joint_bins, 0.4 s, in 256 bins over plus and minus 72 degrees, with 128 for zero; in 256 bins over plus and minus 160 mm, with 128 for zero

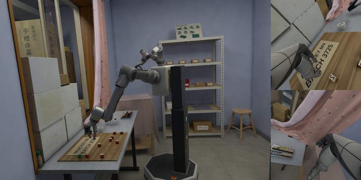R joints 87 90 -42 133 -85 92 -114, 407 -239 484, 0 0 -100, 100 0 0, 104, tips 9 -10 133, 25 112 135, 7 113 135, -11 113 131. L joints 21 104 -88 86 35 27 55, 379 735 87, 0 -1 -100, -98 18 0, 16, tips 15 -28 134, 17 -74 135, 6 -47 80, -11 -43 71. Torso joints 733. Base. Camera -474 1725 598, 43 -89 -14, -90 -42 -7

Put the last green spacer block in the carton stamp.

128 128 128 128 128 128 128 255 128 128 128 128 128 128 128 128 128 128 128 128 134 117 113 95 139 131 153 41 128 128 128 128 128 128 128 128 128 128 128 128 128 128 128 128
